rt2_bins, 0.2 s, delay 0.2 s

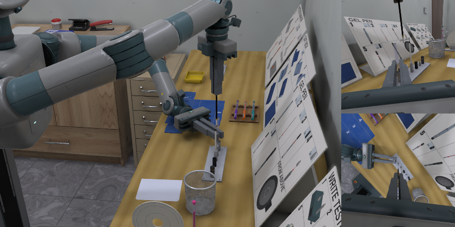R 686 34 245, 0 0 -100, 63 -78 0, 4. L 690 68 65, 63 -78 -1, -78 -63 0, 10. Base. Camera 688 -1250 828, -10 88 -46, 99 9 -4

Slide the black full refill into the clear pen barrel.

0 129 140 129 128 128 128 255 128 128 128 128 128 128 255 128 128 128
